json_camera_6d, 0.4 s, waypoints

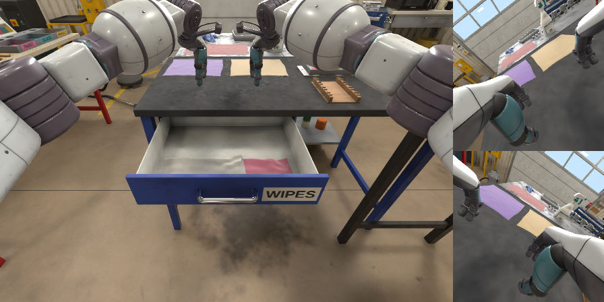R 113 -286 814, -1 77 64, 1 -64 77, 56, tips 21 20 153, 30 96 154, 6 96 155. L -99 -286 814, 0 77 64, -1 64 -77, 55, tips 21 -20 153, 30 -96 155, 6 -96 154. Base. Head 0 40. Camera 1235, 0 -77 -64
{"right": {"position": [0.113, -0.286, 0.814], "rotation": [-1.000, -0.014, -0.004, 0.006, -0.638, 0.770], "gripper": 0.056, "thumb": [0.021, 0.020, 0.153], "index": [0.030, 0.096, 0.154], "middle": [0.006, 0.096, 0.155]}, "left": {"position": [-0.099, -0.286, 0.814], "rotation": [1.000, 0.006, -0.005, -0.008, 0.643, -0.766], "gripper": 0.055, "thumb": [0.021, -0.020, 0.153], "index": [0.030, -0.096, 0.155], "middle": [0.006, -0.096, 0.154]}, "base": [0.000, 0.000, 0.000], "head": [0.000, 0.699]}

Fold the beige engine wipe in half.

{"right": {"position": [0.113, -0.286, 0.814], "rotation": [-1.000, -0.014, -0.004, 0.006, -0.639, 0.769], "gripper": 0.056, "thumb": [0.021, 0.020, 0.153], "index": [0.030, 0.097, 0.154], "middle": [0.006, 0.096, 0.155]}, "left": {"position": [-0.100, -0.286, 0.814], "rotation": [1.000, 0.006, -0.005, -0.007, 0.644, -0.765], "gripper": 0.056, "thumb": [0.021, -0.020, 0.153], "index": [0.030, -0.096, 0.155], "middle": [0.006, -0.096, 0.154]}, "base": [0.015, -0.008, 0.000], "head": [-0.002, 0.699]}
